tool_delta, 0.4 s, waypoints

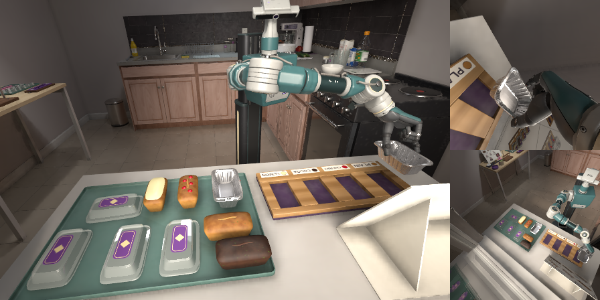R 540 371 629, 7 85 -52, 99 -1 11, 59, tips 15 -5 124, 15 95 126, 6 44 67, -10 41 59, -22 41 54. Base. Camera 516, -2 49 87, 100 4 0

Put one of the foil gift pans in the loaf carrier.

R513485515500499501486t499507501i500493501m500500500r500500500l501499500 B500500500
